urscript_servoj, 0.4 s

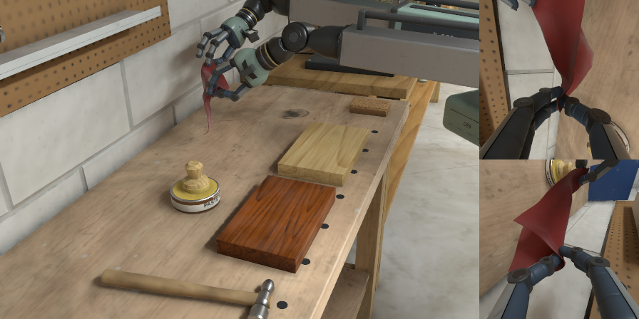R joints 56 94 259 57 -82 -87, 621 -658 214, 79 31 -53, 44 31 84, 7, tips 0 -5 145, 12 7 147, -12 31 147. L joints -49 93 272 -13 -38 16, 661 -482 200, 65 -53 -55, -43 35 -84, 0, tips 0 6 145, 12 -2 147, -12 -3 147. Torso joints 664. Camera 969 612 615, -28 -84 -47, -94 34 -5
servoj([0.9775, 1.6471, 0.259, 0.9873, -1.4244, -1.5201]) # right
rq_move(241) # right
set_thumb([0.000, -0.005, 0.145]) # right
set_index([0.012, 0.007, 0.147]) # right
set_middle([-0.012, 0.031, 0.147]) # right
servoj([-0.8559, 1.6304, 0.272, -0.2332, -0.6583, 0.2822]) # left
rq_move(255) # left
set_thumb([0.000, 0.006, 0.145]) # left
set_index([0.012, -0.002, 0.147]) # left
set_middle([-0.012, -0.003, 0.147]) # left
set_torso([0.664])

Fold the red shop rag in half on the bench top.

servoj([0.9797, 1.6304, 0.258, 0.9895, -1.4170, -1.5355]) # right
rq_move(255) # right
set_thumb([0.000, 0.007, 0.139]) # right
set_index([0.012, -0.005, 0.142]) # right
set_middle([-0.012, 0.031, 0.146]) # right
servoj([-0.8581, 1.6128, 0.271, -0.2414, -0.6419, 0.2920]) # left
set_thumb([0.000, -0.005, 0.140]) # left
set_index([0.012, 0.007, 0.142]) # left
set_middle([-0.012, 0.008, 0.142]) # left
